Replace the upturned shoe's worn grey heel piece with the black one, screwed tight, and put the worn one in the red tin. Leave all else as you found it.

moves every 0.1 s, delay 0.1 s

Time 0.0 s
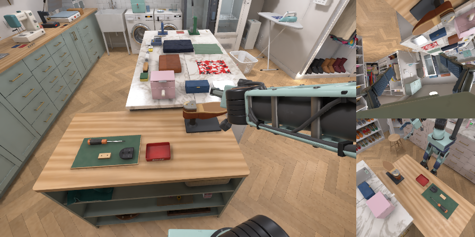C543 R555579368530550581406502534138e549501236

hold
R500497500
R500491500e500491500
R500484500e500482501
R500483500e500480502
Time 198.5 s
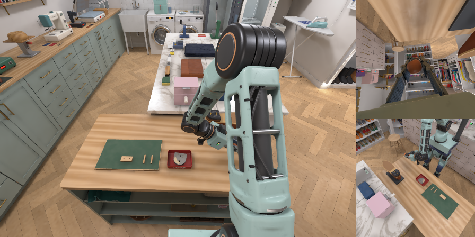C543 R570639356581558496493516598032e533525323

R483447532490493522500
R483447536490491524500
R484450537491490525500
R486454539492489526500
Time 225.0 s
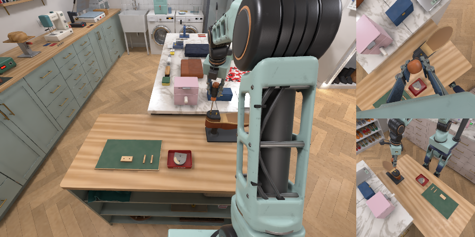C543 R544604410516596525584500446032e532512308

R499504503500560504500
R500504503501559503500
R501504502501559502500
R501504502501558502500
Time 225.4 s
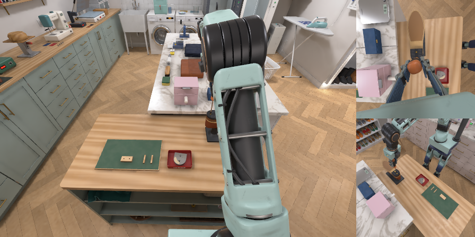C543 R544604411524597504510502400032e523524321

R502504502501557501500
R502504502501550501500
R502504501500540501500
R501504501500522500500
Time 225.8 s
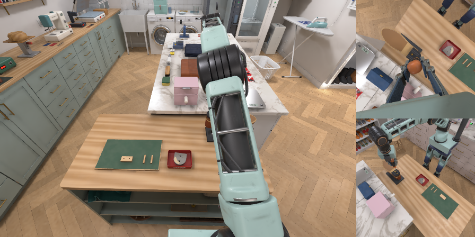C543 R544604412517598486433501426032e526539334

hold
hold
hold
R501497500
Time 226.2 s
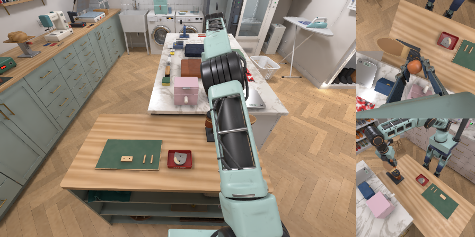C543 R544604412514598483420501440032e528543337

R501491500500499500500
R500490500500492499500
R499495499500482499500
R498500499500468498500
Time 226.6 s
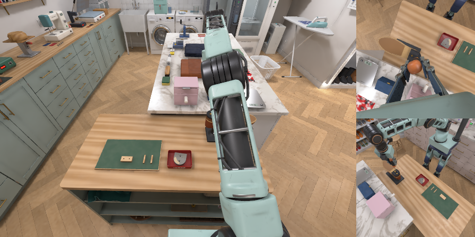C543 R545602412515598484423501436032e528542336

R498500498500456498500
R498499497500448498500
R499499497500445497500
R499499497500445497500
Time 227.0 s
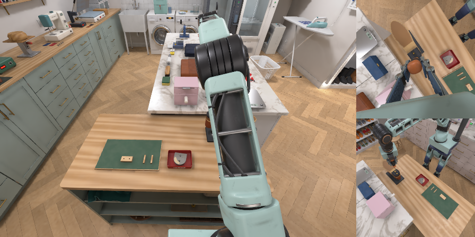C543 R544602411524597496475502403032e523530326

R499500496499445498500
R501500496499446498500
R502500497499446498500
R502500498499446498500
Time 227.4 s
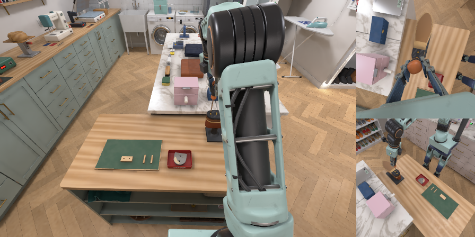C543 R544602410522596517555502416032e526516312

R503500498499446497500
R503500499499447497500
R503500499499449498500
R503500500499449498500
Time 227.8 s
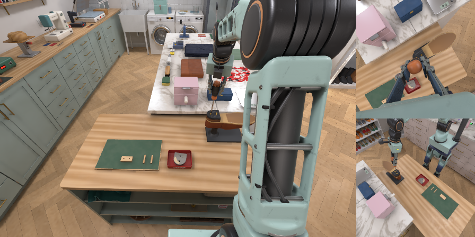C543 R545602409507596528598498482032e537510305

R503500501500450498500
R503500501500447498500
R503501502500446497500
R502501503500444497500
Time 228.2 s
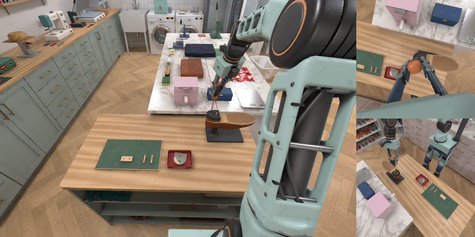C543 R546602409488596526583496556032e548512307

R501501503499444497500e527526525
R501501503499445497500
R501500503500446498500
R499500503500445498500
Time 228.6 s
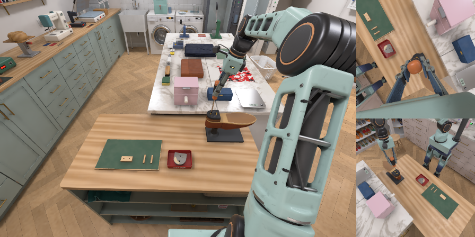C543 R546602410476597509514494599032e559522317

R499501503500447498500
R499501502500457498500
R499500501500470498500
R499499500500485499500
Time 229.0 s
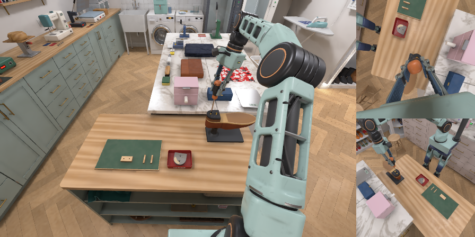C543 R546602412479597491442495581032e559537330

hold
hold
R500506500
R499510500
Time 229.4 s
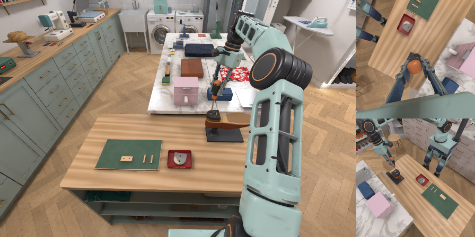C543 R546602412481597488431496572032e557540332

R500507500
R501504500500501500500
R501504500500510501500
R501504500500521501500
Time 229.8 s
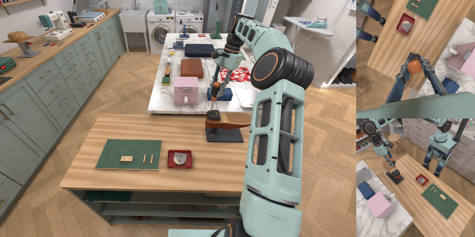C543 R546604412481597489432495573032e558539332

R500504499500537501500
R499504499500551502500
R499504498501557502500
R499504499500560502500
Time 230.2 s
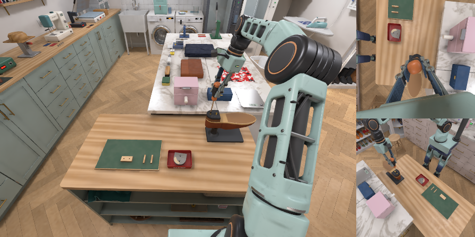C543 R546604411475597500477494597032e561529324

R499504499500560503500
R499504499500560503500
R498504499499558502500
R498504499499558502500
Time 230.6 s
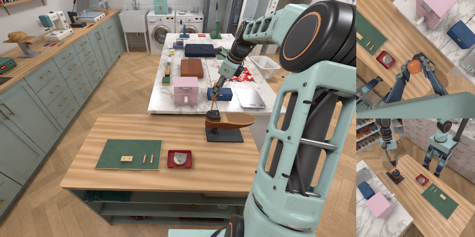C543 R546604410481596523562494578032e554515310

R498504500499557503500
R498504500499555503500
R498504500499554503500
R498504500500555503500
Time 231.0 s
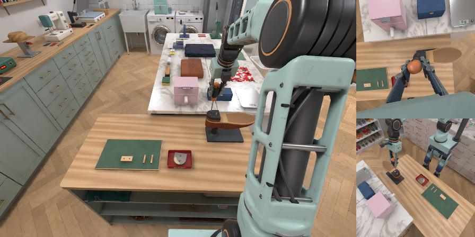C543 R545604410501595530600497505032e541510306

R498504501500556504500
R499504502500558504500
R499504503500559504500
R499504503500559503500
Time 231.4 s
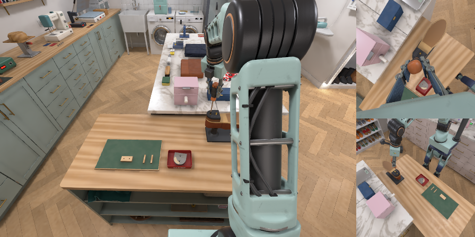C543 R544604410520596520570501428032e528515311

R500504503501560503500
R500504503501559502500
R501504502501559502500
R502504502501558501500
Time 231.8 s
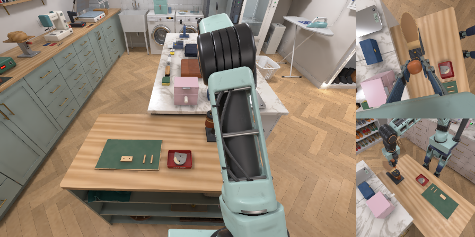C543 R544604412524597499488502401032e523528325

R502504502501550501500
R502504501500539501500
R501504500500522500500
R500504500
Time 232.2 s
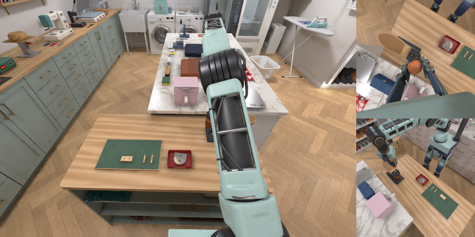C543 R545604412514598484424500435032e527542336

hold
hold
R501497500
R501491500500499500500
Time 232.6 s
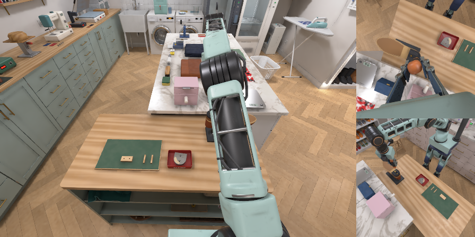C543 R544604412513598483420501440032e528543337

R500490500500492499500
R499495499500482499500
R498500499500467498500
R498500498500455498500
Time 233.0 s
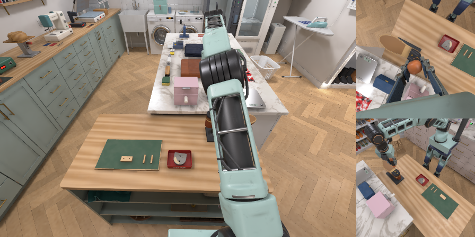C543 R544602412516598485429501430032e526541335

R498499497500448497500
R499499497500447497500
R499499497499446498500
R500499497499444498500
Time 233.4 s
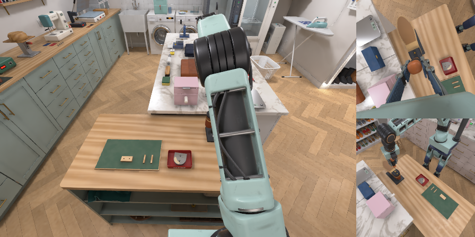C543 R544602411526597501494503400032e522526323

R501500497499445497500
R502500497499445497500
R502500497499446498500
R503500498499446498500
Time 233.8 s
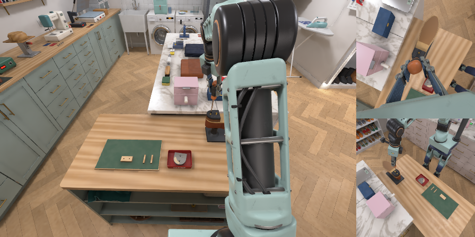C543 R544602410520596520570500429032e528514310

R503500499500447498500
R502500499499449498500
R503500500499450498500
R503500501499449497500
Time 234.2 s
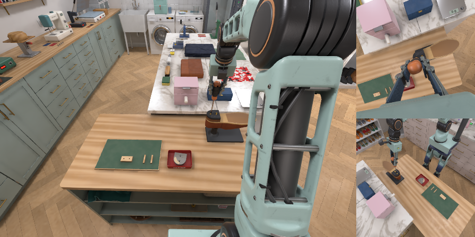C543 R545602409502596529600498501032e539510305

R503501501500448497500
R502501502500446498500
R502500502499446498500
R502500503499446497500
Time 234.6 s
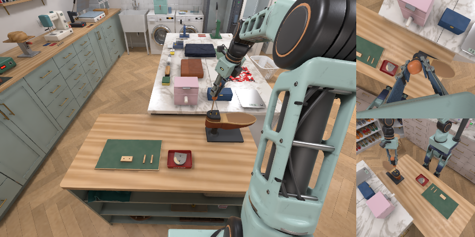C543 R546602410484596523569495572032e551514309

R501501503500445497500
R500501503500444498500
R500501503500446498500
R499500503500447498500
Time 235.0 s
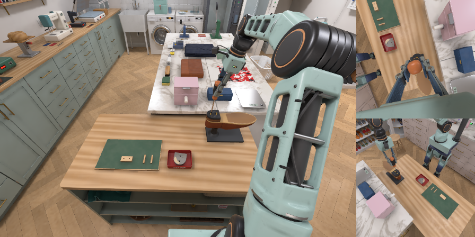C543 R547602411475597504493494600032e559526321

R498500502500458498500
R498500501500470498500
R499500500500484499500
R500500500
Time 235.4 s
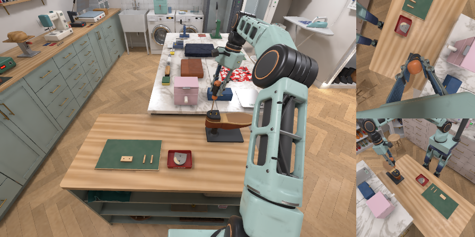C543 R546602412480597489435495576032e557538331

hold
hold
R500505500
R500509500
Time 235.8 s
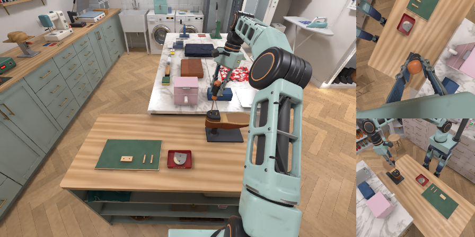C543 R546602412481597488431495572032e557539332

R500507500
R500504500500502500500
R500504500500509501500
R500504500500520501500
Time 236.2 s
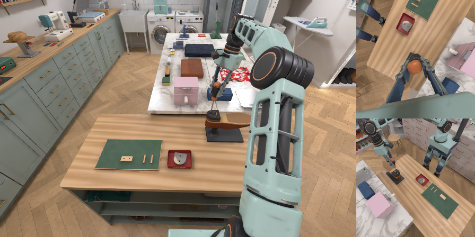C543 R546604412481598489432495573032e558539332

R500504499500536502500
R500504499500549502500
R499504498500555503500
R499504499500557503500
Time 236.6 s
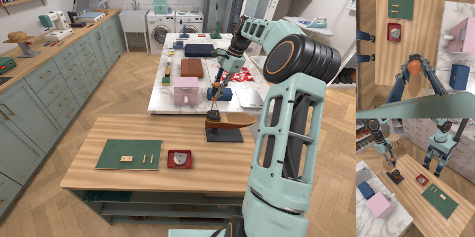C543 R546604411475597501476493597032e560529324

R499504499500557502500
R499504499499558502500
R498504499499558503500
R498504499499557503500
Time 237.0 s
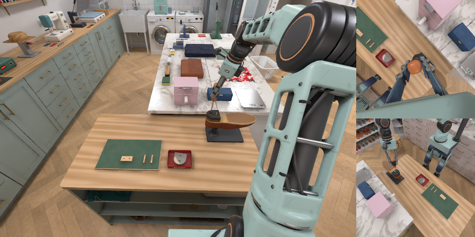C543 R546604410481596521558493581031e553515311

R498504499499555503500
R498504500499554503500
R498504500499552503500
R498504500499551503500
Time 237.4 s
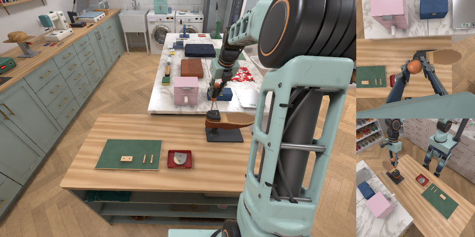C543 R545605410500595530599496511031e540510306

R498504500500546503500
R498504501500536502500
R499504501500521502500
hold
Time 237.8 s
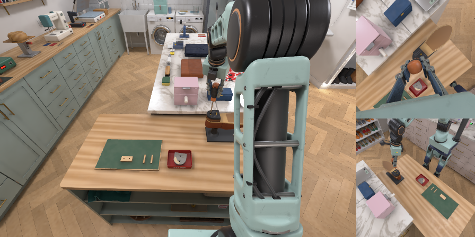C543 R544605410516595525585499448031e530513309

R500504500500501501500
hold
R499504500499502501500
R499504501499514501500
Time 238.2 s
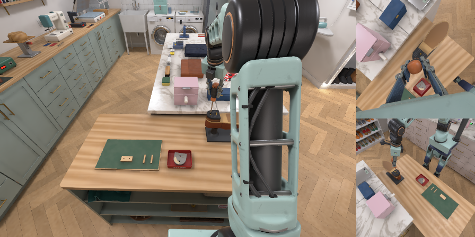C543 R544605410517596524582500442031e530513309

R499504501500527502500
R498504501500532502500
R499504502500531502500
R499504501500519501500
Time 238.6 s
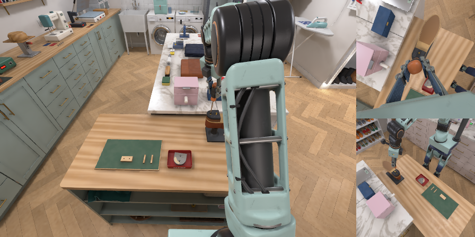C543 R544605410522596517558501419031e525516313

hold
hold
hold
R500504502499514501500
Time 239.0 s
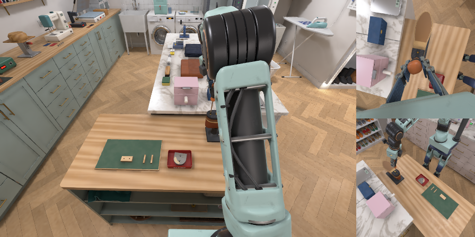C543 R544605411524596514544502410031e524518315

R500504502500528502500
R500504502500533501500
R500504502500530501500
R500504501500519501500
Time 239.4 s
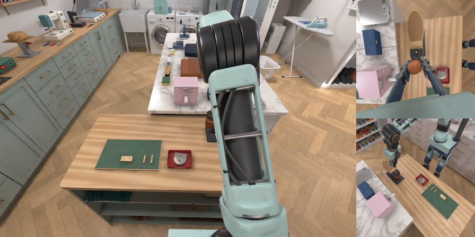C543 R544605411525597505513502401031e521524321

R500504500501508500500
hold
hold
R501504502499514501500
